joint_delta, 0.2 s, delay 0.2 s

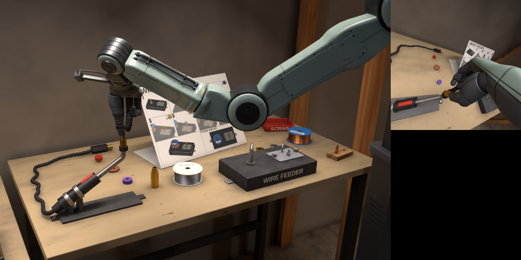R joints -73 47 70 -41 -112 74, 396 594 240, 0 0 -100, 95 -33 0, 17, tips 19 38 148, 30 74 150, 8 74 150, -13 48 80. Torso joints 684. Base. Camera -801 703 675, 91 -24 -35, -25 -97 2

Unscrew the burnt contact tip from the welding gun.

R500500499500501499493t500504500i500496500m500495500r500500500 B500500500
